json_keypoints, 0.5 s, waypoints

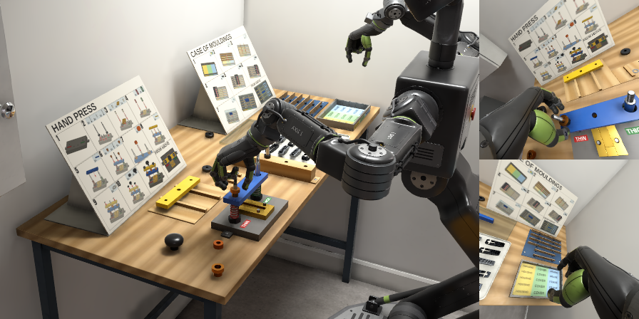R 342 -419 232, 0 1 -100, 94 -34 0, 27, tips 15 18 125, 15 75 126, 7 44 74, -10 40 66, -21 39 60. L 399 385 124, 0 -3 -100, -96 -27 1, 35, tips 15 -22 124, 24 -72 126, 6 -72 126, -10 -40 65, -21 -40 59. Base. Camera -184 1580 828, 39 -81 -43, -90 -44 2
{"right": {"points": [342.2, -420.5, 352.0, 320.3, -411.1, 232.1, 364.1, -427.2, 231.9], "thumb": [15.1, 18.0, 124.7], "index": [15.1, 75.5, 125.7], "middle": [6.5, 43.9, 74.3], "ring": [-9.9, 39.9, 65.8], "little": [-21.5, 38.8, 59.8]}, "left": {"points": [399.0, 389.2, 244.0, 372.1, 377.7, 124.4, 424.9, 392.6, 123.7], "thumb": [15.0, -21.8, 124.5], "index": [23.9, -71.7, 125.5], "middle": [5.8, -71.5, 125.6], "ring": [-10.1, -40.0, 65.1], "little": [-21.3, -39.6, 59.1]}, "base": [0.0, 0.0, 0.000]}

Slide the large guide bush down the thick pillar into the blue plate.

{"right": {"points": [342.1, -420.6, 352.0, 319.9, -411.1, 232.2, 364.0, -427.3, 231.9], "thumb": [15.7, 17.9, 124.5], "index": [15.0, 75.8, 125.6], "middle": [5.7, 43.9, 73.7], "ring": [-10.1, 40.0, 65.1], "little": [-20.9, 38.8, 59.1]}, "left": {"points": [398.4, 388.5, 304.6, 371.4, 377.1, 185.0, 424.4, 392.0, 184.3], "thumb": [14.9, -21.2, 124.9], "index": [23.9, -71.2, 125.5], "middle": [5.8, -71.7, 125.6], "ring": [-10.2, -40.0, 66.0], "little": [-20.9, -39.5, 59.3]}, "base": [0.1, 0.0, 0.000]}
